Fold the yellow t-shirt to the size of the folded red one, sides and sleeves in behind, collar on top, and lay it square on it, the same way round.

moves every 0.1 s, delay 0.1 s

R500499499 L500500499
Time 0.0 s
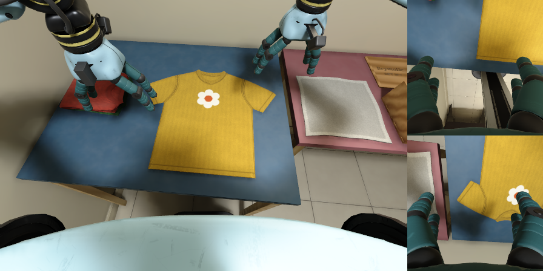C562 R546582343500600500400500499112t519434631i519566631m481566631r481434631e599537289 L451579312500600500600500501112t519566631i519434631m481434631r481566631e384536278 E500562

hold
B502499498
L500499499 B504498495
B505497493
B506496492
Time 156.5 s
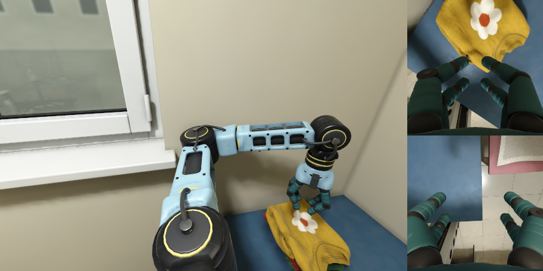C526 R583603173500600500516500401081t519452631i519548631m481548631r481452631e546560107 L572599340500600500584500446017t519516631i519483631m481483631r481516631e497559352 E583526

L520500487500524500500
L520500487500524500500
L520499487500524500500
L519499487500523499500
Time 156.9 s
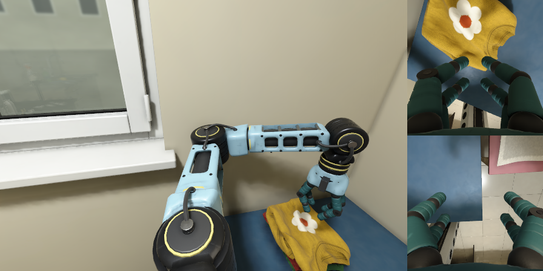C526 R583603173500600500516500401081t519452631i519548631m481548631r481452631e546560107 L579599337500600500568500427017t519516631i519483631m481483631r481516631e504558352 E583526

L519499487500523499500
L518500487500522499500
L518500488500521500500
L516500489500520500500
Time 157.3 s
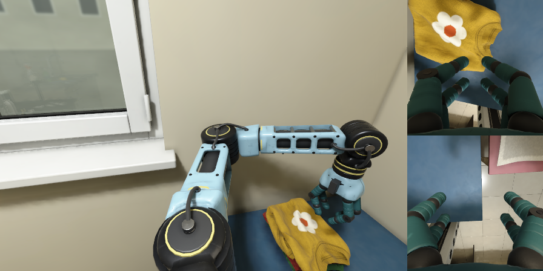C526 R583603173500600500516500401081t519452631i519548631m481548631r481452631e546560107 L584599333500600500550500414017t519516631i519483631m481483631r481516631e510557351 E583526

L515499490500518500500
L514499490500517499500
L512499491500515499500e512495496
L510499493500513499500
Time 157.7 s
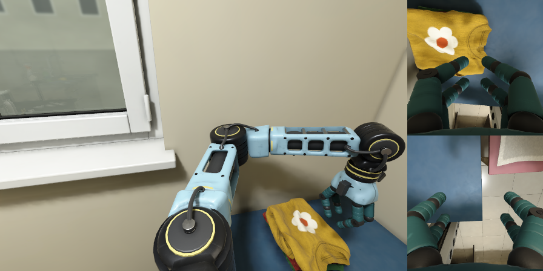C526 R583603173500600500516500401081t519452631i519548631m481548631r481452631e546560107 L589599330500600500532500405017t519516631i519483631m481483631r481516631e516556349 E583526

L506499495500509500500
hold
hold
hold
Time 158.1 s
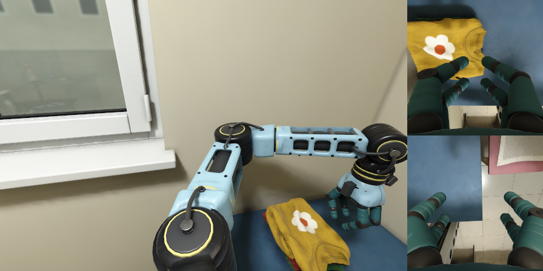C526 R583603173500600500516500401081t519452631i519548631m481548631r481452631e546560107 L592599328500600500520500402017t519516631i519483631m481483631r481516631e519555349 E583526

hold
E498501
E484509
E457524
E422544
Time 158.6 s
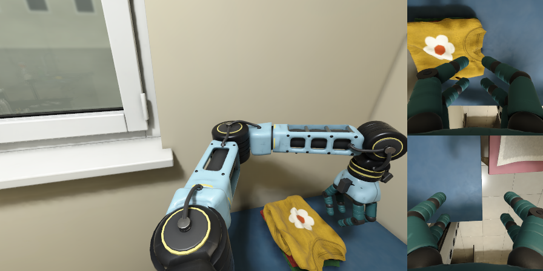C526 R584602174500600500517500401081t519452631i519548631m481548631r481452631e548560107 L591599330500600500521500402017t519516631i519483631m481483631r481516631e517555349 E581527

E390562
E366576
E354583
E355583
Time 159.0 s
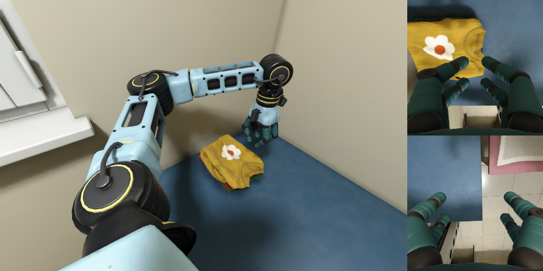C539 R591600210500600500552500415081t519452631i519548631m481548631r481452631e582558135 L540596357500600500556500417017t519516631i519483631m481483631r481516631e465552348 E555542

E370574
E397559
E433538
hold
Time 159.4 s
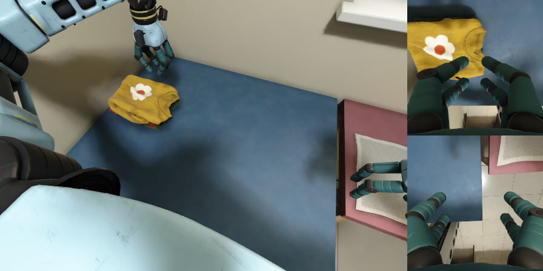C558 R590592271500600500590500457081t519452631i519548631m481548631r481452631e623549203 L466588366500600500592500462017t519516631i519483631m481483631r481516631e408544317 E525559

hold
hold
hold
hold
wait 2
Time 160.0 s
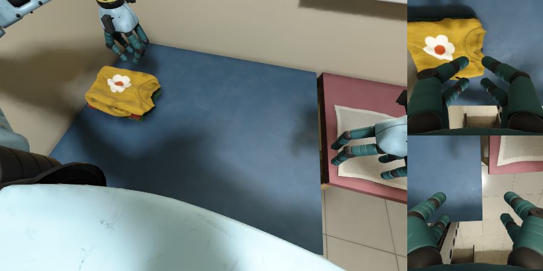C562 R584590282500600500595500469081t519452631i519548631m481548631r481452631e626548219 L450586362500600500596500473017t519516631i519483631m481483631r481516631e399543306 E520562

B495496500
B486486500
L501498497 B476476500
B471472499
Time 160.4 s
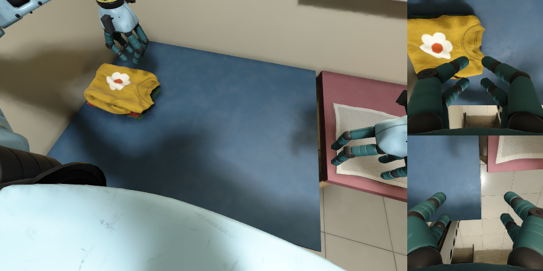C562 R585590281500600499595500469081t519452631i519548631m481548631r481452631e627548219 L450587360500600499596499474017t519516631i519483631m481483631r481516631e399543304 E520562

B474476499
B485486500
B492491501
B489486500
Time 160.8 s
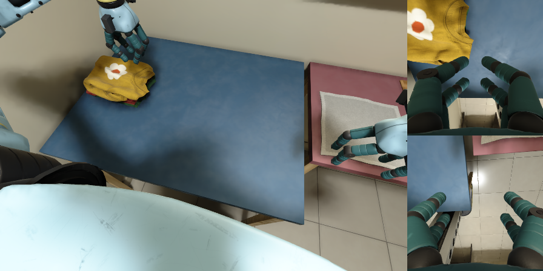C561 R591589286499600501595501468081t519452631i519548631m481548631r481452631e632546225 L457584366500600501596501473017t519516631i519483631m481483631r481516631e405541312 E520562

B480477501
B476472501
B479476501
B489486500
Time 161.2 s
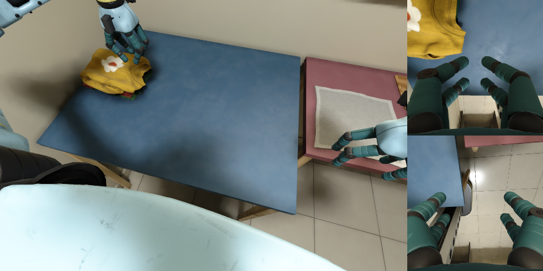C562 R586591279500600500595500469081t519452631i519548631m481548631r481452631e627548218 L452587358500600500596500473017t519516631i519483631m481483631r481516631e399543304 E520562

hold
L495507509
hold
hold
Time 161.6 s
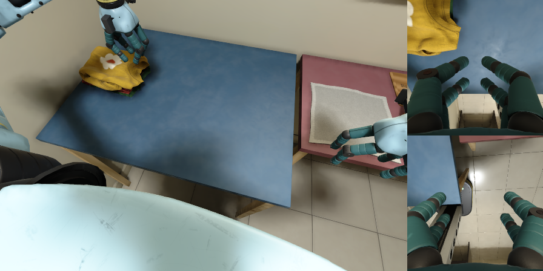C561 R583590284500600500595500468081t519452631i519548631m481548631r481452631e625548220 L450587364500600499596500473017t519516631i519483631m481483631r481516631e399543307 E520562

hold
hold
hold
hold
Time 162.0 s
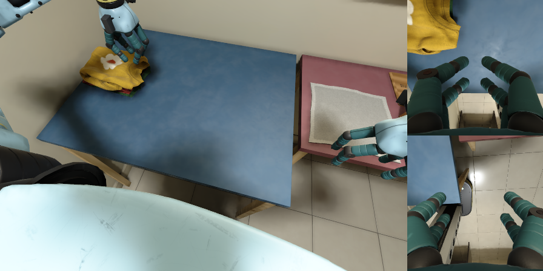C561 R584590283500600500595500468081t519452631i519548631m481548631r481452631e625548220 L450586363500600500596500473017t519516631i519483631m481483631r481516631e398543308 E520562

hold
hold
hold
hold
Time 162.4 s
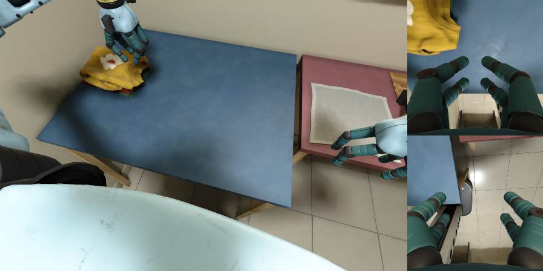C561 R584590283500600500595500468081t519452631i519548631m481548631r481452631e625548219 L450586363500600500596500473017t519516631i519483631m481483631r481516631e399543307 E520562

hold
L491501498
L482503496
L473505495
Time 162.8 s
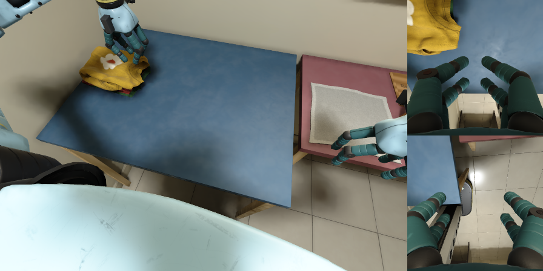C561 R584590283500600500595500468081t519452631i519548631m481548631r481452631e625548219 L449587363500600500596500472017t519516631i519483631m481483631r481516631e398543307 E520562

L467506494
L463508494
L461510494
L460512494
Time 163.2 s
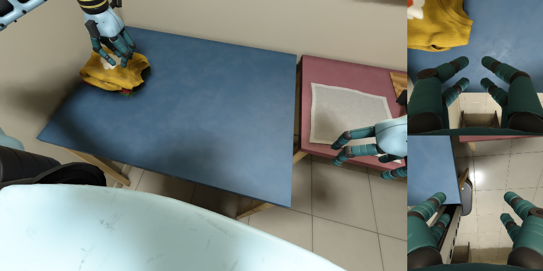C561 R584590283500600500595500468081t519452631i519548631m481548631r481452631e625548219 L439589361500600500596500473017t519516631i519483631m481483631r481516631e394544302 E520562

L459514494
L459515493
L461517494
L463518494
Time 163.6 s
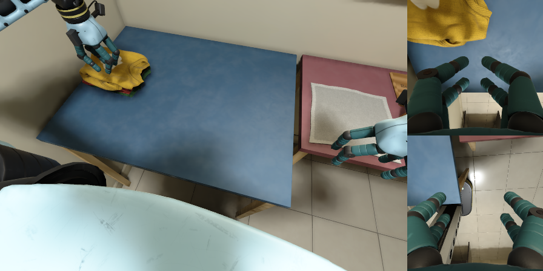C561 R584590283500600500595500468081t519452631i519548631m481548631r481452631e626548219 L427593360500600500596500473017t519516631i519483631m481483631r481516631e388546295 E520562

L466520494
L470521495
L473522496
L477522496
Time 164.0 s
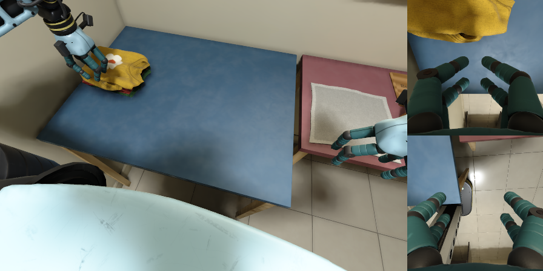C561 R584590283500600500595500468081t519452631i519548631m481548631r481452631e626548220 L416600359500600500596500472017t519516631i519483631m481483631r481516631e385548290 E520562

L481521497
L485520497
L488519498
L491517498
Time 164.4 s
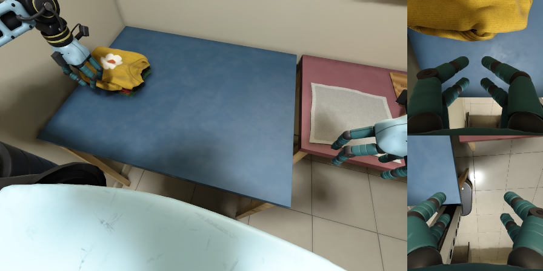C561 R584590283500600500595500468081t519452631i519548631m481548631r481452631e626548220 L411607358500600500596500473017t519516631i519483631m481483631r481516631e384548287 E520562

L493515498
L495510498
hold
hold
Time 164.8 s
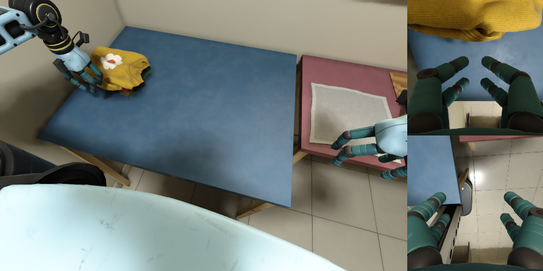C561 R584590283500600500595500468081t519452631i519548631m481548631r481452631e626548220 L408611358500600500596500473017t519516631i519483631m481483631r481516631e384549286 E520562

L500500499
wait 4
L501499499
hold
hold
L501503500
L501508500
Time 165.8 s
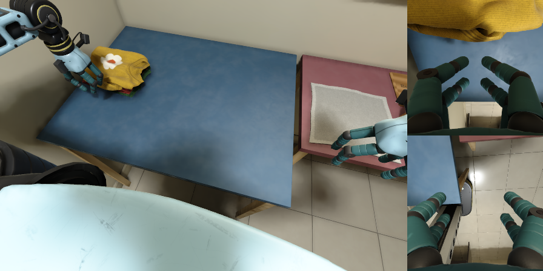C561 R584590283500600500595500468081t519452631i519548631m481548631r481452631e626548220 L408612358500600500596500473017t519516631i519483631m481483631r481516631e384549286 E520562

L501514500
L501518500
L501521499
L501521499
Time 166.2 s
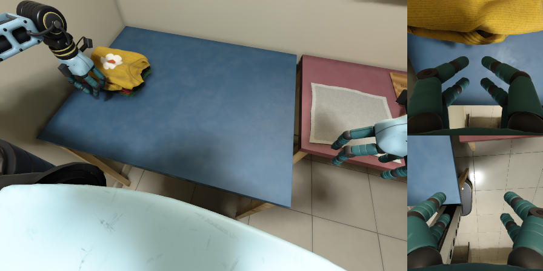C561 R584590283500600500595500468081t519452631i519548631m481548631r481452631e626548220 L409616358500600500596500473017t519516631i519483631m481483631r481516631e384549287 E520562

L501520499
L501517500
L501511501
L502505502
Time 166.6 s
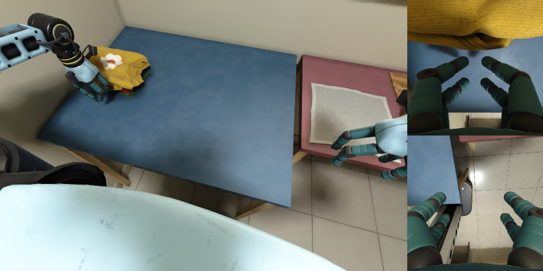C561 R584590283500600500595500468081t519452631i519548631m481548631r481452631e626548220 L409622359500600500596500473017t519516631i519483631m481483631r481516631e384550288 E520562

L502501503
L502500504
L502499505
L502499506
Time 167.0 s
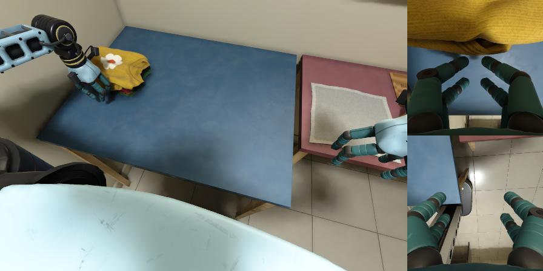C561 R584590283500600500595500468081t519452631i519548631m481548631r481452631e626548220 L409623360500600500596500473017t519516631i519483631m481483631r481516631e385550289 E520562

L502499507
L503499507
L503499507
L502499507
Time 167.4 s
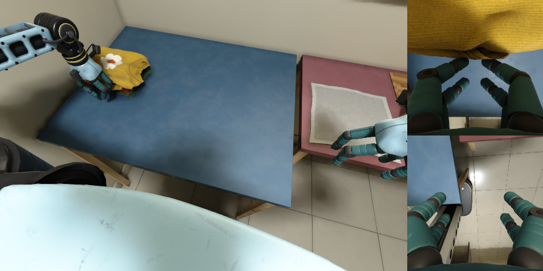C561 R584590283500600500595500468081t519452631i519548631m481548631r481452631e626548220 L410623362500600500596500473017t519516631i519483631m481483631r481516631e386550291 E520562

L502499506
L502499506
L502499505
L502499504
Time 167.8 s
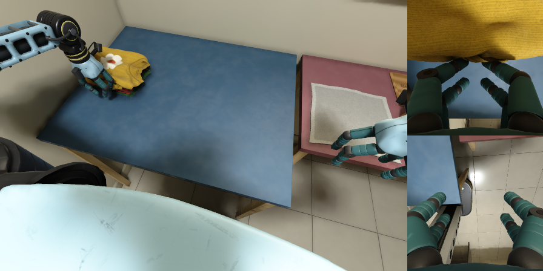C561 R584590283500600500595500468081t519452631i519548631m481548631r481452631e626548220 L411623364500600500596500473017t519516631i519483631m481483631r481516631e387550293 E520562

hold
hold
hold
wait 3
L500499497t500512500i500488500m500489500r500512500
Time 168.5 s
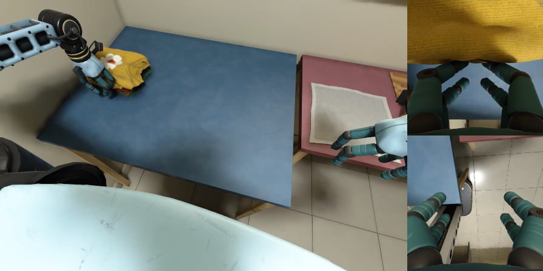C561 R584590283500600500595500468081t519452631i519548631m481548631r481452631e626548220 L411623365500600500596500473017t519516631i519483631m481483631r481516631e388550294 E520562

L499498494t500521500i500479500m500480500r500521500
L498496491i500481500r500519500
L497494490
L497492490
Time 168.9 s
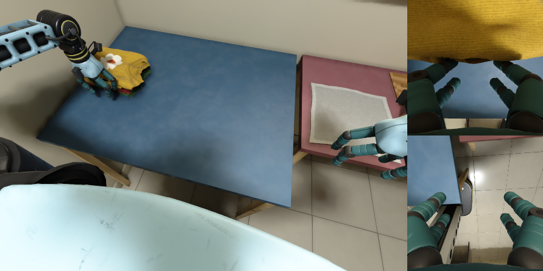C561 R584590283500600500595500468081t519452631i519548631m481548631r481452631e626548220 L411623364500600500596500473053t519535631i519467631m481467632r481534631e387550293 E520562

L498489490
L499485490
L499482491
L500478493
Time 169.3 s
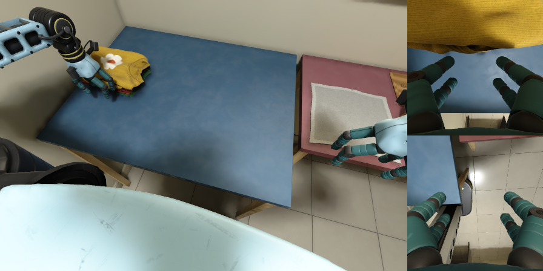C561 R584590283500600500595500468081t519452631i519548631m481548631r481452631e626548220 L410619361500600500596500472058t519537631i519463631m481464631r481537631e386550290 E520562

L500475495
L502471498
L503468500
L504466503
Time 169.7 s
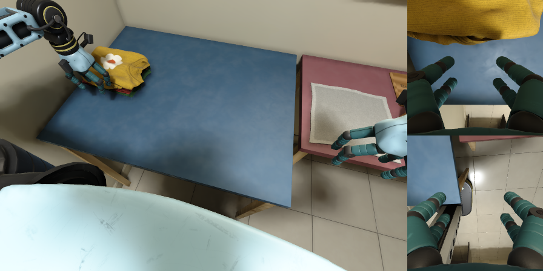C561 R584590283500600500595500468081t519452631i519548631m481548631r481452631e626548220 L410612360500600500596500473058t519537631i519463631m481464631r481537631e385549288 E520562

L505464506
L507464509
L509464512
L510465515
